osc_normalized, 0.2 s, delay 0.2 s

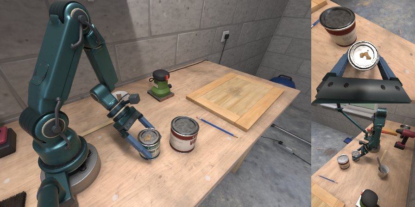R 226 -91 921, 36 -64 -68, -87 -50 0, 70. Camera 53 -331 1302, 49 64 -59, 79 -61 0

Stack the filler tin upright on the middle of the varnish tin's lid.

[0.012, -0.004, 0.145, -0.006, -0.002, 0.008, -0.49]
